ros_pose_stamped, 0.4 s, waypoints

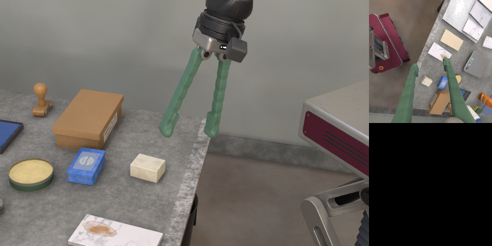R 176 424 226, 2 25 -97, 11 96 25, 69. Camera -424 867 689, 69 -50 -52, -56 -83 5
pose: {position: {x: 0.1760, y: 0.4238, z: 0.2259}, orientation: {x: 0.057, y: 0.990, z: 0.128, w: 0.002}}
gripper: {position: 0.0691}

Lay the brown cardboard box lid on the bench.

pose: {position: {x: 0.2908, y: 0.3951, z: 0.1840}, orientation: {x: 0.130, y: 0.958, z: 0.252, w: 0.045}}
gripper: {position: 0.0571}
